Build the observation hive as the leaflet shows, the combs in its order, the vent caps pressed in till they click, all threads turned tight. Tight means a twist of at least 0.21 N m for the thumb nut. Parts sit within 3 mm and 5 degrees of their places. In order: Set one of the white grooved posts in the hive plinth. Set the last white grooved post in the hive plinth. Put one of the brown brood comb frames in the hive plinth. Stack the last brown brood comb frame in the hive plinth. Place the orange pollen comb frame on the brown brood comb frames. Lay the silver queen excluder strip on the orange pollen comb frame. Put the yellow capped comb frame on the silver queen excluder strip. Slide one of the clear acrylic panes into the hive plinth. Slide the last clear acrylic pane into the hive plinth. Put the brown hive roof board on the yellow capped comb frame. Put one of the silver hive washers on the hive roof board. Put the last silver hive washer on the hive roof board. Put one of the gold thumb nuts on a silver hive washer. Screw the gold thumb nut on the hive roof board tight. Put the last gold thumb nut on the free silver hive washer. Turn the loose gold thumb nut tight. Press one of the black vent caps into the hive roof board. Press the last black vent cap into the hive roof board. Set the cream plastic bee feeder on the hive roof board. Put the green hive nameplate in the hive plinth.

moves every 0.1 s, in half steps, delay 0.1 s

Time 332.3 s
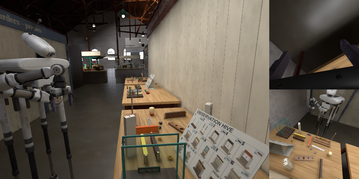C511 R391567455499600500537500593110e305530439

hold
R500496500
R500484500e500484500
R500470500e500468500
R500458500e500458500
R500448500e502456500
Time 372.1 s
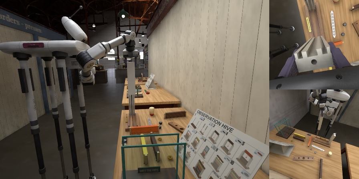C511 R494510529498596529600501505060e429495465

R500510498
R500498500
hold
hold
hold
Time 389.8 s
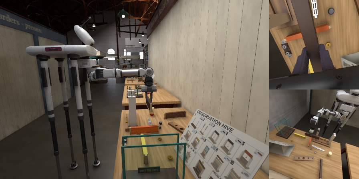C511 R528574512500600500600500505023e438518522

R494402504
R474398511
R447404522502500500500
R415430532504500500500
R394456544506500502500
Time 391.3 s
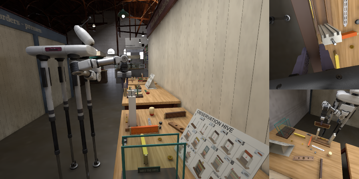C511 R481552532500600506600500505023e393509517

hold
hold
R501498522
R504498548
R507498570
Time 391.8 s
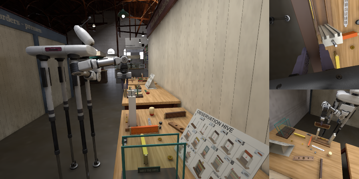C511 R481553533500600506600500505023e393509517

R509498580502500500500e522484503
R510498585e530480505
R515500581
R530504555502500500500
R545506528
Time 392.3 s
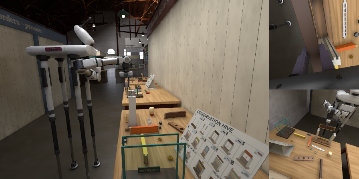C511 R484553556499600506600500505023e403504518

R546508510
R536506504
R518506501
R506506500
R500508500
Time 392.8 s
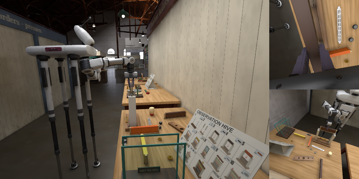C511 R493555558499600507600500505023e411505518

R500508500
R498508500
R498508500
R500510498
R500510496
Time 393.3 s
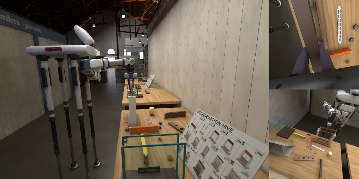C511 R493557558499600507600500505023e411506518

R500508494
R500508494
R500510496
R500510500
R500512502496500500500
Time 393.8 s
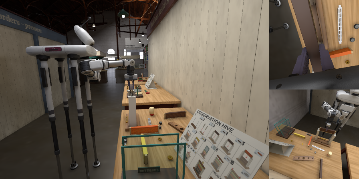C511 R493560557499600507600500505023e411507517

R500512504494500500500
R500512504492500500500
R500512504492500500500
R500508504
hold
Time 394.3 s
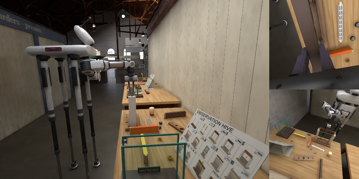C511 R493563558499600501600500504023e412506518

hold
R500524500
R500552500
R500574502
R500584502
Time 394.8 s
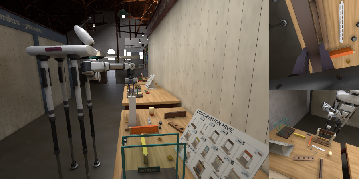C511 R493571558499600501600501504023e413511517

R500590500
R500592500
R500592502
R498590502
R498590502
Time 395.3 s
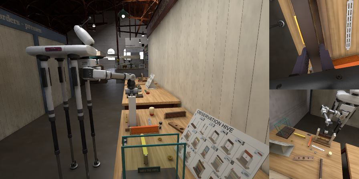C511 R493593558499600501600501504023e415520515

R498590500
R500584500500498500500
R500572502
R498554502
R498536500
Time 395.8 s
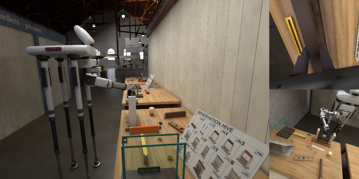C511 R493617558500600500600500504023e419533515

R498524500
R498518502
R498510502
hold
hold
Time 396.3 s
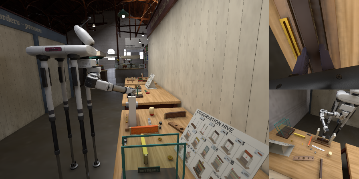C511 R493623558500600500600500504023e419535515

R500500500500500500500
hold
hold
hold
R500500500500500500521
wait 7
R500476500
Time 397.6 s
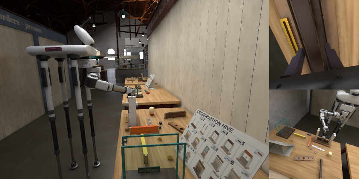C511 R493623558500600500600500504044e419535515

R500448500
R500418500
R504400504500502500500
R523394513500512500500
R547402528500524500505
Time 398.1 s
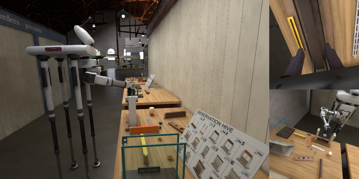C511 R493606558500600500600500503044e417526515

R576428545500538502500
R598454558500550502508
R605470564502554500500
R603478562500552498509
R590482552500546498500
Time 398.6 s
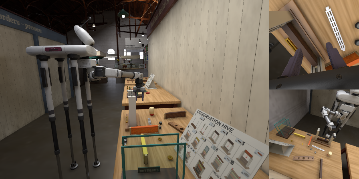C511 R514589570499600500594501467052e439517523

R572486543500538500500
R553490530500528500500
R535494521500518498500
R518498511500510498500
R506500502
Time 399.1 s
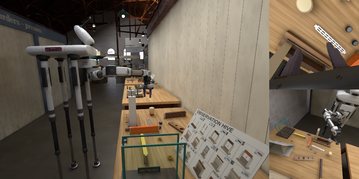C511 R532585581500600500579500438054e456517534

hold
hold
R500500500 B502498500
B509491500
B518482499
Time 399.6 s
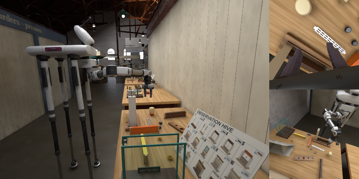C511 R534585580500600500578500438054e458517532

B526473499
B532467499
B535465499
B534466499
B530470499
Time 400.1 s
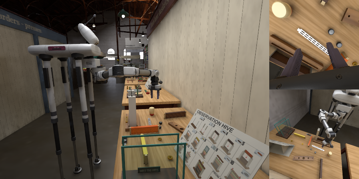C511 R551585563500600500578500438054e475517516

B524476499
B516484499
hold
hold
hold
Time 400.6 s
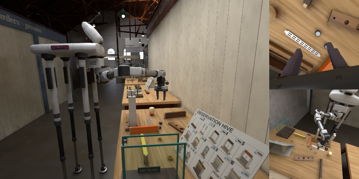C511 R559585555500600500578500437054e482517508

hold
hold
hold
hold
R516516511500508500500
